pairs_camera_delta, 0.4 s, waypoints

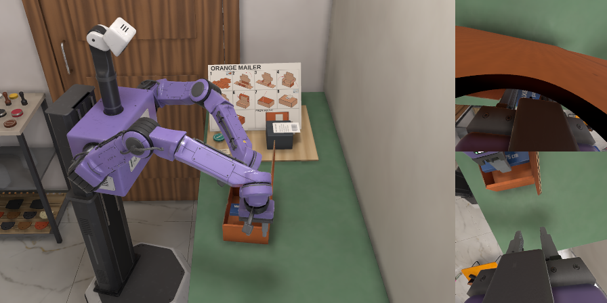R 85 232 1337, 5 69 72, 99 6 -12, 37. L 71 197 1553, 3 80 60, -14 60 -79, 46. Base. Camera 2000, -3 -80 -60

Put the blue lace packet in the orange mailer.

R: position x=+0 y=+0 z=+0 | L: position x=+0 y=+52 z=+39 grip=-3 | base forward=+0 left=+0 turn_left=+0.0
